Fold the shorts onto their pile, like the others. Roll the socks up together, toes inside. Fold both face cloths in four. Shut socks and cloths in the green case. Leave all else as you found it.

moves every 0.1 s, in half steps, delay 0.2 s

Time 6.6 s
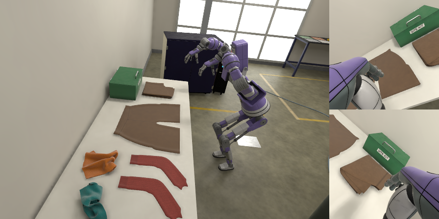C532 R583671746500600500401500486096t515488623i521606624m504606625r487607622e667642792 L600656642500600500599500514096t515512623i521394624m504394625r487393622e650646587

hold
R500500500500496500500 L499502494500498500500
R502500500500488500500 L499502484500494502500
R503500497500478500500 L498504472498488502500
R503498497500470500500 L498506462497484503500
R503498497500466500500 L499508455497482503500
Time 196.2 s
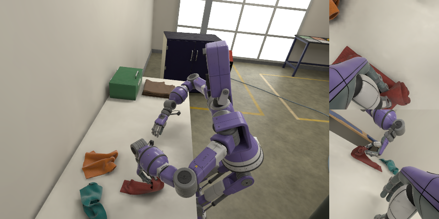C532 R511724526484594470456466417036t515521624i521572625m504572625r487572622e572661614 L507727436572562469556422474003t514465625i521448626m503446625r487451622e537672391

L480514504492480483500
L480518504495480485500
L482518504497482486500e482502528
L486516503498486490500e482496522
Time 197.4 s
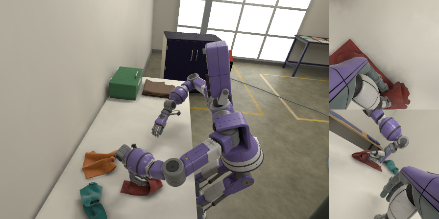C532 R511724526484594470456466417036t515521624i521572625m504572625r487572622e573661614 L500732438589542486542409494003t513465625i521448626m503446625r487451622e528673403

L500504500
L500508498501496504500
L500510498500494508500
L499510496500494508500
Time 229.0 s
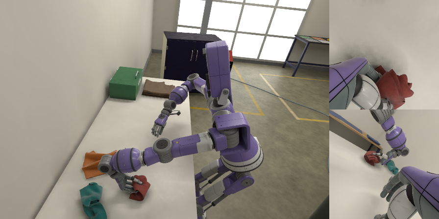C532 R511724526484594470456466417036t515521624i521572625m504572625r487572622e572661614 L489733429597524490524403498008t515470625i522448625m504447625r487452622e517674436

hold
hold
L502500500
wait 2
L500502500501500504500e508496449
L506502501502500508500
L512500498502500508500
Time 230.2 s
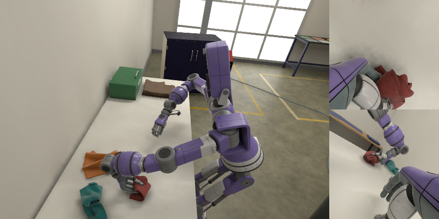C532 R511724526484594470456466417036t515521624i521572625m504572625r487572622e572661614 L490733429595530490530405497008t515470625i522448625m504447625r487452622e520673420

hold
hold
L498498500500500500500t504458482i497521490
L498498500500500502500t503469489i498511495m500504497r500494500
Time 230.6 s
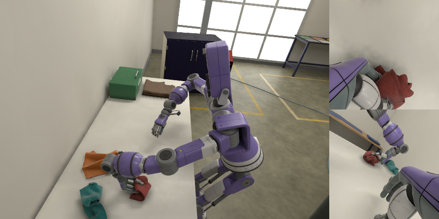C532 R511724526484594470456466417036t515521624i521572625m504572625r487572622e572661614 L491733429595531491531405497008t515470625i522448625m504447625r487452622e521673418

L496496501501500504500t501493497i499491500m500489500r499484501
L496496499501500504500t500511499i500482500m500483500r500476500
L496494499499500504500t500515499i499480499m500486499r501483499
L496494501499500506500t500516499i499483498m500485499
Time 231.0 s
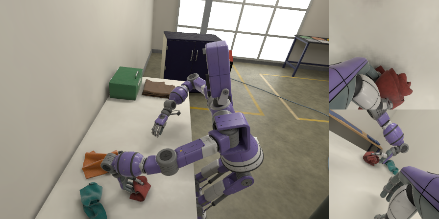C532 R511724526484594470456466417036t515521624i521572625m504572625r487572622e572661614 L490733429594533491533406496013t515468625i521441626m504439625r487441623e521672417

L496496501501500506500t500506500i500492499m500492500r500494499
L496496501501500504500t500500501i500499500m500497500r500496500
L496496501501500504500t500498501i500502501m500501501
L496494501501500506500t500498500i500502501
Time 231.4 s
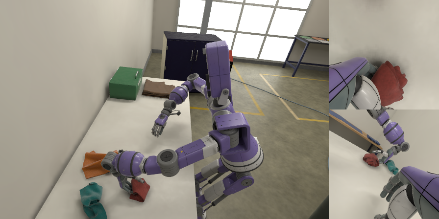C532 R511724526484594470456466417036t515521624i521572625m504572625r487572622e572661614 L489732429593536491536407496046t515484624i521422625m504424625r487426622e521671415

L498496498
L498496498501500504500
L498498500
L498498500500500502500
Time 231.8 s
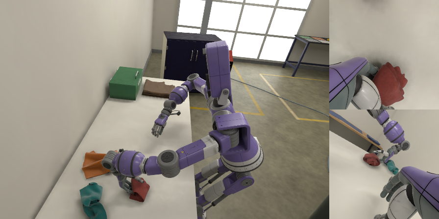C532 R511724526484594470456466417036t515521624i521572625m504572625r487572622e572661614 L488731429592539491539408496042t515482625i521424626m504425626r488424622e522671413

hold
hold
hold
L490494500500500508500t500503500i500498500m500498500r500497500
L478488501501500516500t500508500i500493500m500492500r500492500
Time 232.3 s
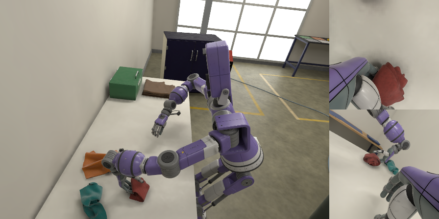C532 R511724526484594470456466417036t515521624i521572625m504572625r487572622e572661614 L488731429591541491540409496042t515482624i521424626m504425626r488424622e522670412

L470482502503500524500t500513500i500487500m500487500r500487500
L464478504504500528500t500516500i500484500m500484500r500484500
L466474503503500532500t500518500i500483500m500483500r500485499
L468470505503500532500t500516499i500488500m500484500r500485500
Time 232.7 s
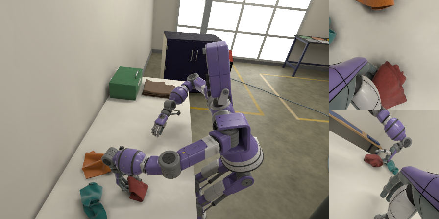C532 R511724526484594470456466417036t515521624i521572625m504572625r487572622e572661614 L483729429585552491551414495063t515492625i521413626m504414626r487413622e523668410

L476468503505500532500i500492498m500490499r500490500e518476459
L480466504505500532500e521476457
L490470502503498532500e529484453
L498472500503498532500e536486449
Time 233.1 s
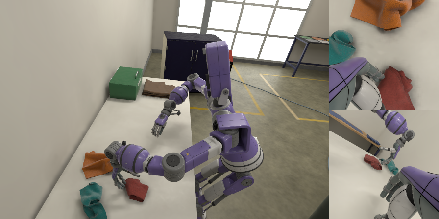C532 R511724526484594470456466417036t515521624i521572625m504572625r487572622e572661614 L476723430571570492570429493096t515510624i521400626m504396625r487396622e526664403

L508472498505498532500
L516474499505500532500
L520474500505500532500
L522478499502498530500
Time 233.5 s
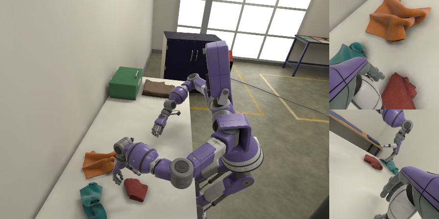C532 R511724526484594470456466417036t515521624i521572625m504572625r487572622e572661614 L476718430553585495584447492096t515510624i521400626m504396625r487396622e533661392

L524482499502498530500
L527486500505498532500
L529492500504498530500
L531498500502498530500
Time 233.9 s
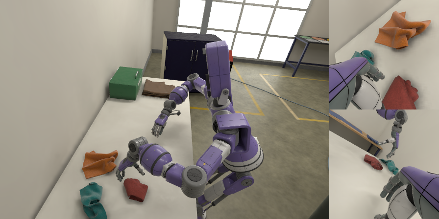C532 R511724526484594470456466417036t515521624i521572625m504572625r487572622e572661614 L480714430532595497594468492096t515510624i521400626m504396625r487396622e544659382

L537500500503498532500
L541500500502498530500
L541500500504496528500
L537500500503496524500
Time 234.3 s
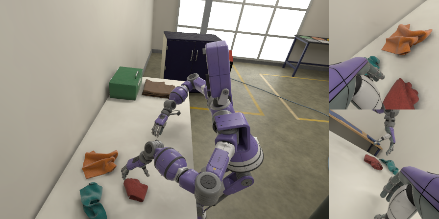C532 R511724526484594470456466417036t515521624i521572625m504572625r487572622e572661614 L486713430509600499599491493096t515510624i521400626m504396625r487396622e556659375

L529502500502498518500
L522502499501500512500
L513500501501500506500
hold
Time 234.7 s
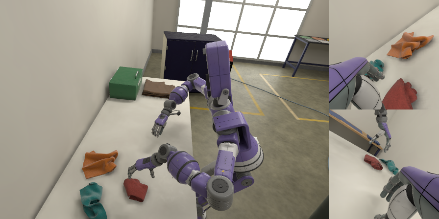C532 R511724526484594470456466417036t515521624i521572625m504572625r487572622e572661614 L492713431493600500600507495096t515510624i521400626m504396625r487396622e566658370

hold
hold
L490504500500500498500t500497501i500498499m500501500r500503500
L478510501499500494500t500489502i500501500m500503500
L465516501500500490500t500497500i500497499r500501500
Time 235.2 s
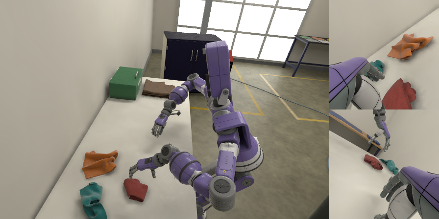C532 R511724526484594470456466417036t515521624i521572625m504572625r487572622e572661614 L493713431491600501600509495096t515510624i521400626m504396625r487396622e567658370

L460520502499500488500t500495501i500497499m500503500r500501500
L458524503499500488500t500486502i500504501m500506501
L460526502499500488500t500503500i500497499m500501501e456506522
L467532501499500486500m500499500e458508523
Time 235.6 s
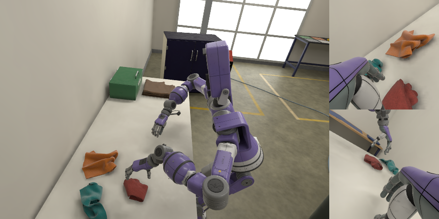C532 R511724526484594470456466417036t515521624i521572625m504572625r487572622e572661614 L487716431498600500600502495089t515504625i521403627m504399625r487398622e562660372

L474536501499500486500
L484544501499500488500
L494546499498500492500
L498548500499500496500
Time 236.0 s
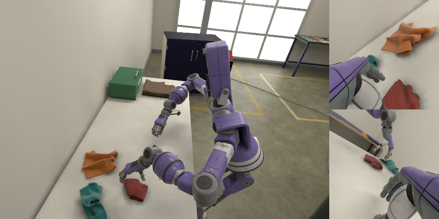C532 R511724526484594470456466417036t515521624i521572625m504572625r487572622e572661614 L480723431508600500600492495089t515506625i520404627m504400625r488399622e553662376

L498546500500500498500
L500542500500500498500
L500536500500500498500
L500528500
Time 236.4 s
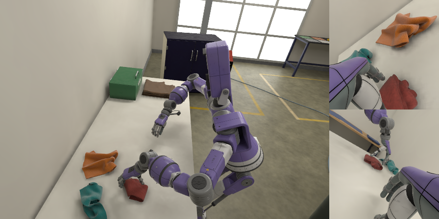C532 R511724526484594470456466417036t515521624i521572625m504572625r487572622e572661614 L479733431513599499599487495090t515507625i520403627m504399625r488399622e551666379

L500518500t500499500i501494498m500501500r500502500
L500510500t500490502i500499500m500503500r500504500
L500504500t500481503i500504501m500506500r500504500
Lt501481502i500506501m500506500r500503500
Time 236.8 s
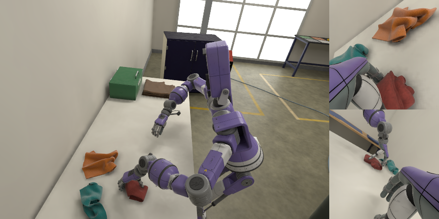C532 R511724526484594470456466417036t515521624i521572625m504572625r487572622e572661614 L479738431514599499599486495090t515506625i521403627m504400625r488399622e550668380

L500500500t501490501i500504501
Lt500500499i500500499m500501500r500502500
Lt500504499r500503500
Lt500506499i500497499m500499500
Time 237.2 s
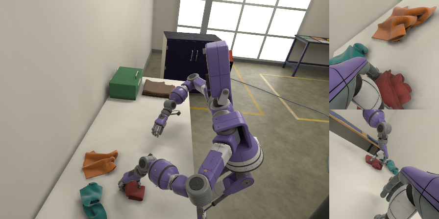C532 R511724526484594470456466417036t515521624i521572625m504572625r487572622e572661614 L479739431514599499599486495067t515488627i521407628m504406625r488404622e550669380

Lt500496499i500500499m500502500
Lt501480499i500508500m500507500
Lt502470496i500514499m500510499r500501500
Lt502473494i500513497m500510499r500504500
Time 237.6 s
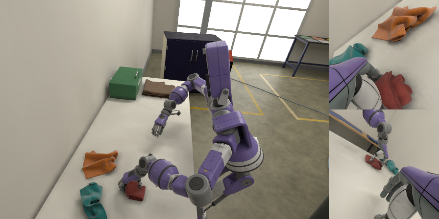C532 R511724526484594470456466417036t515521624i521572625m504572625r487572622e572661614 L479739431513599499599487495069t515492626i520410628m504406625r488406622e550669380

Lt502474489i500520493m500518498r500509500
Lt502473487i500526491m500527497r500513500
Lt502480491r500516500
L502500500t502483493i499518495r500517500
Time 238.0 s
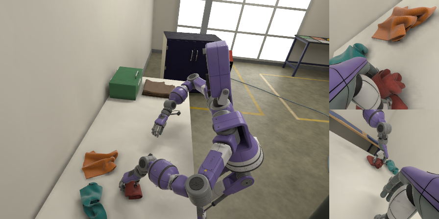C532 R511724526484594470456466417036t515521624i521572625m504572625r487572622e572661614 L479739431513599499599487495022t517461621i520427626m504421624r488411622e550669380

Lt502481491i499519494m501512496r500516500
Lt502479490m501512496r500511500
Lt502478490i500519494m501512496
Lm500512496r500504499
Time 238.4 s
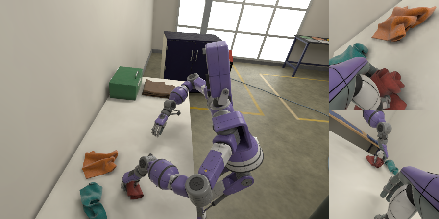C532 R511724526484594470456466417036t515521624i521572625m504572625r487572622e572661614 L480739431513599499599487495013t516460621i520432625m504433625r488431622e550669379

L502500500t502477489i499520494m500512496
Lm501513496r500504499
Lt502475488i499520493m501513496
Li500521493r500504500
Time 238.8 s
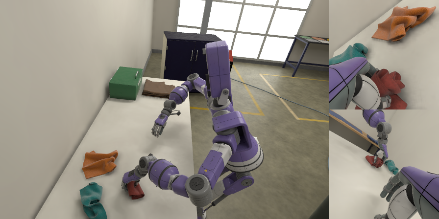C532 R511724526484594470456466417036t515521624i521572625m504572625r487572622e572661614 L480739431514599499599486495012t517461621i521433625m503434625r487436622e550668379

Lm501513495
L502500500t503474487r500504499
Lm501514495
Lt502473487
hold
Li498521493
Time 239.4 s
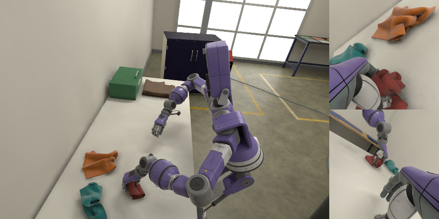C532 R511724526484594470456466417036t515521624i521572625m504572625r487572622e572661614 L480739431514599499599486495012t517462622i522434625m505436626r487438622e551668379

L502500500r501504500
hold
Li499522492
Lt502472487r500503499
Lm500514495
L502500500t502472486
Lt502471486m500514494r500503499
hold
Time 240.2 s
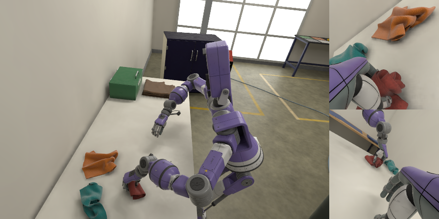C532 R511724526484594470456466417036t515521624i521572625m504572625r487572622e572661614 L480739431514599499599486495012t517462622i521435626m504436626r487440623e551668379

hold
hold
L502500500r501503499
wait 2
L500502500
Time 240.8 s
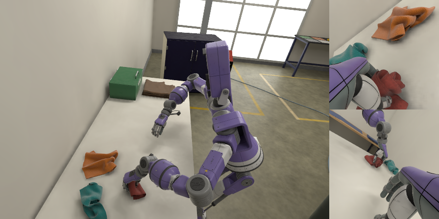C532 R511724526484594470456466417036t515521624i521572625m504572625r487572622e572661614 L481739431514599499599486495012t517462622i520435626m503437626r487440623e551668379

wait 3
L502490500501500504500
L504480501500500510500
L506468501502500518500
L510462500501500522500
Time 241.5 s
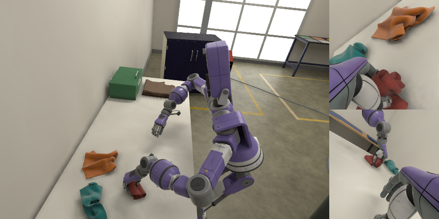C532 R511724526484594470456466417036t515521624i521572625m504572625r487572622e572661614 L481738431513599499599487495012t517462622i520435626m503437626r487440623e552668379

L512460498501498526500r500503499
L512464499502498528500
L514470499502500528500
L516472499502500528500
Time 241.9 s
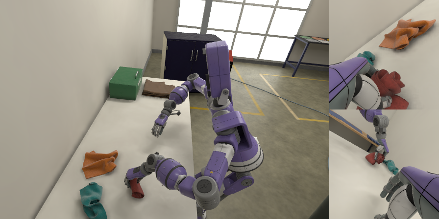C532 R511724526484594470456466417036t515521624i521572625m504572625r487572622e572661614 L482731431498600500600502495011t517462622i520435626m503437626r487440623e558666375

L518472498501500526500
L520476500501500526500
L522482499502500528500
L526488499500500529500
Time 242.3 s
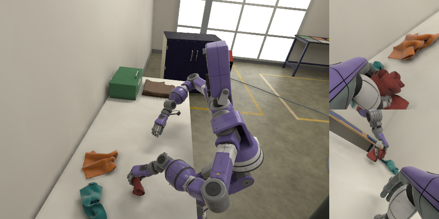C532 R511724526484594470456466417036t515521624i521572625m504572625r487572622e572661614 L485724431478598501597522495011t517461622i520434626m503437626r487441622e565664371

L530494498500500527500
L534500497501500526500i500523492m501514494
L538502498501500526500
L543504499501500524500
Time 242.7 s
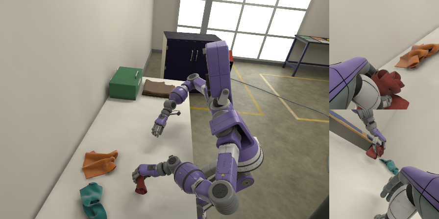C532 R511724526484594470456466417036t515521624i521572625m504572625r487572622e572661614 L489721431459591502591541495010t518461622i520434626m503437626r487441622e572663369

L544506497501500522500m502514494r501503499
L545508499502500520500t501472486
L543510499501500516500
L540510498500500510500
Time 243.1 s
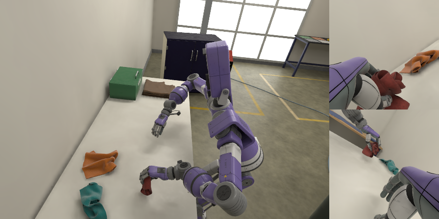C532 R511724526484594470456466417036t515521624i521572625m504572625r487572622e572661614 L498722430444583503583556496010t518461622i523435626m503437626r487441622e577662368

L540514498499500506500
L538520498499500504500
L533520499501500504500
L528518498t501472486
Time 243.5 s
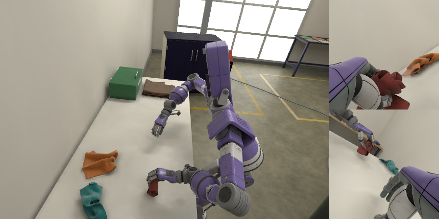C532 R511724526484594470456466417036t515521624i521572625m504572625r487572622e572661614 L506724430438578503578562496010t518461622i523435626m504437626r488441622e580663367

L522514497500500502500
L514510499
L508506500
hold
